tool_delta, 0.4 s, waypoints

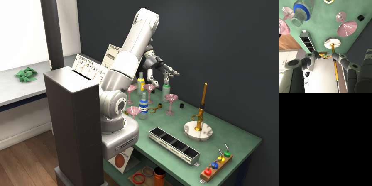R 150 623 1313, 40 81 -43, 79 -7 61, 43, tips 0 -34 176, 30 125 157, 0 32 178, -30 123 159. Base. Camera 879, 1 47 88, 100 -3 0

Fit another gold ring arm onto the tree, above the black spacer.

R586432449469500458499t500501500i500500500m500500500r500503498 B500500500
